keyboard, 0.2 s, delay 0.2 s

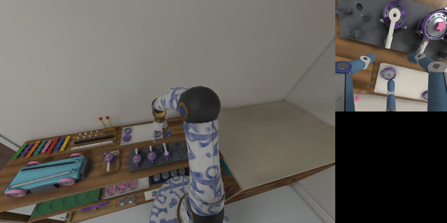R -46 606 445, -1 100 -2, -100 -1 5, 76, tips 0 -46 146, 40 23 147, -40 23 147. Base. Camera 1486, 0 66 75, 100 0 0

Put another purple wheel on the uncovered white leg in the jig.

> a12 f16 w28 e8
